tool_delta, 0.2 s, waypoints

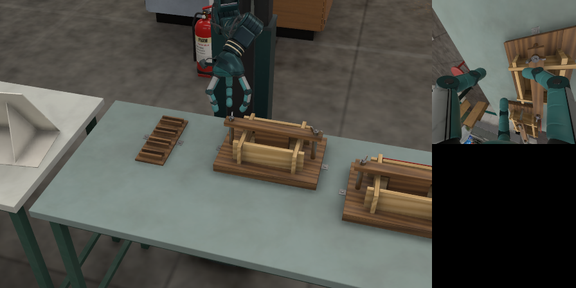R 14 910 1278, -1 92 -39, 88 20 44, 74, tips 0 -45 153, 40 23 153, -39 23 152. Base. Camera 1133, -2 64 77, 100 3 0

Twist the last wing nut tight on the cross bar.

R468480490514475499499t500500500i500500500m500500500 B499500500
